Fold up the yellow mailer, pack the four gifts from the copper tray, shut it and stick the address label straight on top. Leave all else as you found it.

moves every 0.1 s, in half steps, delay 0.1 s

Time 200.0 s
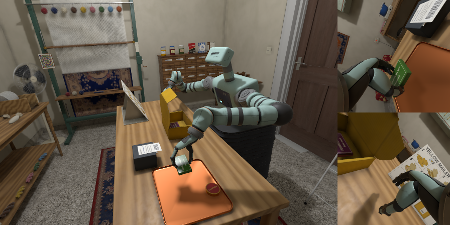C523 R494609574500600499411500455067t512500604i518579605m504580605e536608643 L511612388503596474597504525048t512484604i518422605m503424605e606572399

L535498602502502499500
L533498603
L531498604502502499500
L527498605
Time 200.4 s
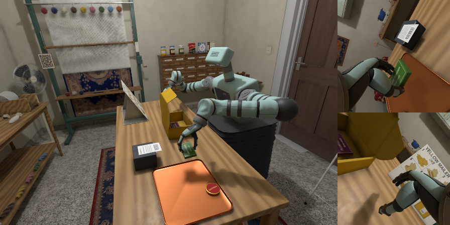C523 R494609574500600499411500455067t512500604i518579605m504580605e536608643 L519611410503596473597504524048t512484604i518422605m503424605e610568400

L521498606
L517498607502502499500
L514500609
L509500608502502499500
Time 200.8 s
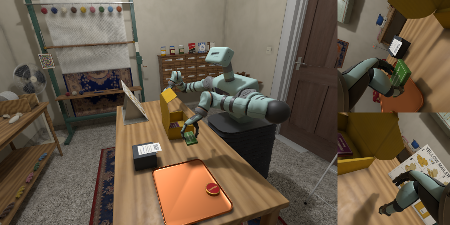C523 R494609574500600499411499455067t512500604i518579605m504580605e536608643 L524610433502596474597504523048t512484604i518422605m503424605e603570400

L503498609
L496498607
L489496606500502500500
L483496606500504500500
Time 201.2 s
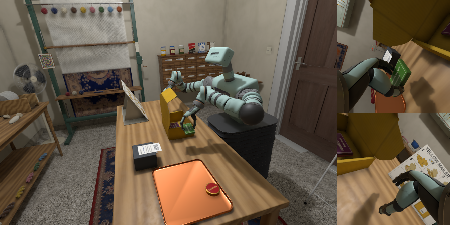C523 R494609574500600499411500455067t512500604i518579605m504580605e536608643 L524610457502597474597504522048t512484604i518422605m503425605e582573405

L480498605
L477498604502502499500
L477496604
L478498601
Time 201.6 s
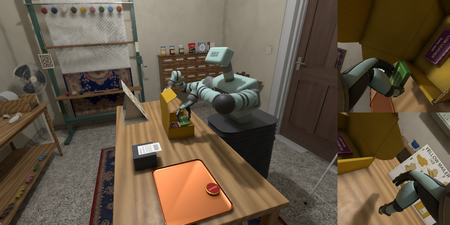C523 R494609574500600499411500455067t512500604i518579605m504580605e536608643 L519609480503596474598503520048t512484604i518422605m503424605e560568421

L477502598501502502500
L476508590e449500583
L474522580
L473538567
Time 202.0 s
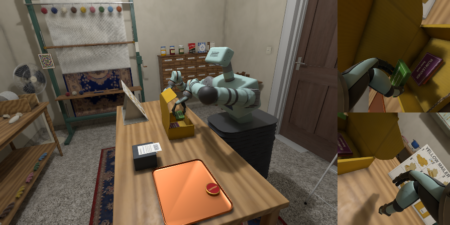C523 R494609574500600499411499455067t512500604i518579605m504580605e536608643 L514610502502596473598503520048t512484604i518422605m503424605e546563442

L476556542
L481568516
L487562501e493558499
L496550495e497548493
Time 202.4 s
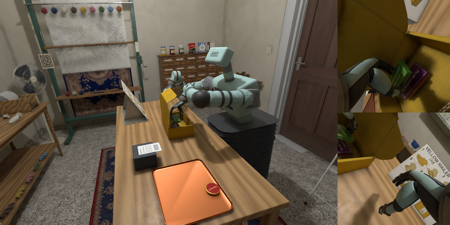C523 R494609574500600499411499455067t512500604i518579605m504580605e536608643 L508622510502596473598503519048t512484604i518422605m503424605e540571452

L500540496
L502534499
L502520499
L504508499
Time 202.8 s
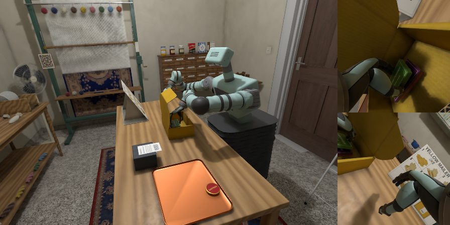C523 R494609574500600499411499455067t512500604i518579605m504580605e536608643 L508630510502596474598503519048t512484604i518422605m503424605e539580452

Lt500487497m501501500
hold
hold
L502506499
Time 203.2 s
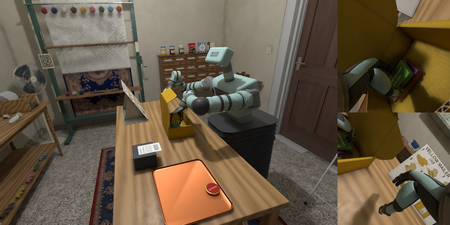C523 R494609574500600499411499455067t512500604i518579605m504580605e536608643 L508630510502596474598504519048t511483604i518422605m504424605e539581452

L502510499
L502500499
hold
L501502497t502488498i500512500m500504500
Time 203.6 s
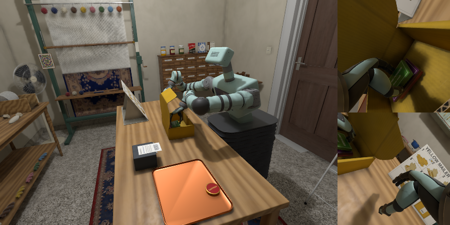C523 R494609574500600499411499455067t512500604i518579605m504580605e536608643 L508630510501597474598504519045t511481603i517424605m504424605e539580452

Lt503489498m500504500
hold
hold
hold
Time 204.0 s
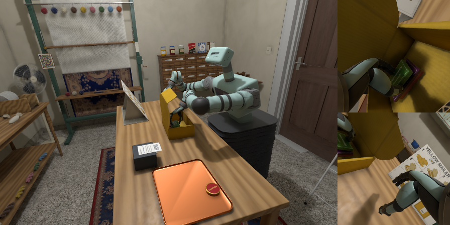C523 R494609574500600499411499455067t512500604i518579605m504580605e536608643 L508630510501597474598504519042t512480604i517424605m504426605e539580452

Lt500488498i501511500e500516496
Le502538495
Le503550497
Lm500503500
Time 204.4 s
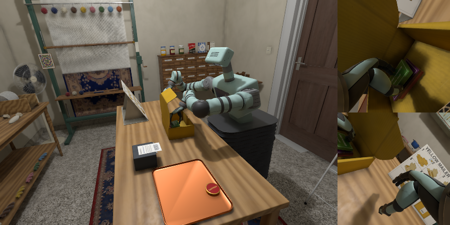C523 R494609574500600499411499455067t512500604i518579605m504580605e536608643 L508629510501597474598504519042t512480604i518424605m504427605e539584451

Le501518497
hold
hold
L502502499500500500500
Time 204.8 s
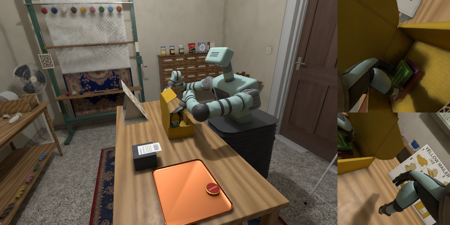C523 R494609574500600499411499455067t512500604i518579605m504580605e536608643 L508629510501596474598504519041t512480604i518424605m504428605e540590451

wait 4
L502502499
hold
hold
Li499511500m500501500
Lt500494499i499505500m500501500
Lt500501500i500499500m500499500
hold
Lt500502500i500498500m500498500
Lt500502500i500497500m500497500
Lt500504500i500496500m500496500
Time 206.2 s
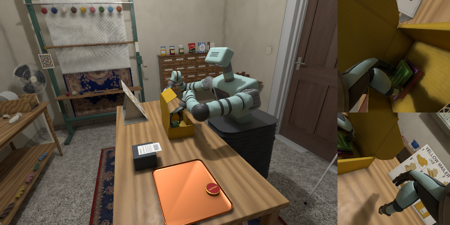C523 R494609574500600499411499455067t512500604i518579605m504580605e536608643 L508629510501596474598504519043t511481604i518423605m504428605e540589451

Lt501515500i500490499m500491500
Lt501518500i500490499m500491500
Lt501515500m500494500
Li500499500m500499500
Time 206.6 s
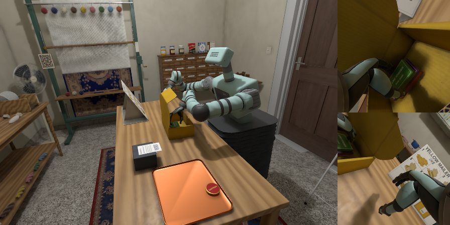C523 R494609574500600499411499455067t512500604i518579605m504580605e536608643 L508629510501596474598504519064t512493604i518414605m504420605e540589451

Li500503501m500502500
Li500504501
L504484499i500505500e499470498
L504456499501500497500i500505500e499434496
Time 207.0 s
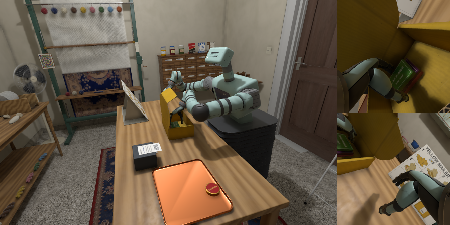C523 R494609574500600499411499455067t512500604i518579605m504580605e536608643 L508629510501596474598504519072t512501604i518414605m504419605e540589451

L511434489501502497500
L522422474502506499500i500502500
L534430450504514499500t500501500i500501500
L545450424506520498500e548496405
